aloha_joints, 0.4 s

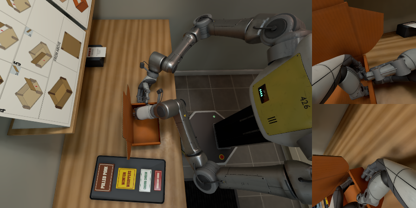R joints 28 51 -44 114 63 -46 125, 608 -123 75, 6 97 -23, 52 -22 -83, 47, tips 13 19 134, 24 82 136, 6 83 136, -11 83 132. L joints 38 10 -56 98 7 -84 90, 609 -92 37, 1 -37 -93, -97 -22 8, 29, tips 15 -28 134, 25 -73 136, 6 -74 135, -11 -74 131. Torso joints 788. Base. Camera 570 160 814, -4 -34 -94, -100 4 3
[0.655, 0.176, -0.974, 1.709, 0.119, -1.458, 1.570, 0.28, 0.015, -0.028, 0.134, 0.025, -0.073, 0.136, 0.006, -0.074, 0.135, -0.011, -0.074, 0.131, 0.482, 0.892, -0.775, 1.982, 1.092, -0.798, 2.189, 0.45, 0.013, 0.019, 0.134, 0.024, 0.082, 0.136, 0.006, 0.083, 0.136, -0.011, 0.083, 0.132, 0.788, 0.000, 0.000, 0.000]

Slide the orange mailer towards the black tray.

[0.659, 0.214, -0.988, 1.742, 0.139, -1.459, 1.587, 0.29, 0.015, -0.027, 0.134, 0.026, -0.073, 0.136, 0.006, -0.074, 0.135, -0.011, -0.074, 0.131, 0.482, 0.904, -0.769, 1.985, 1.109, -0.796, 2.181, 0.44, 0.014, 0.020, 0.134, 0.025, 0.081, 0.135, 0.006, 0.081, 0.136, -0.011, 0.083, 0.132, 0.788, 0.000, 0.000, 0.000]
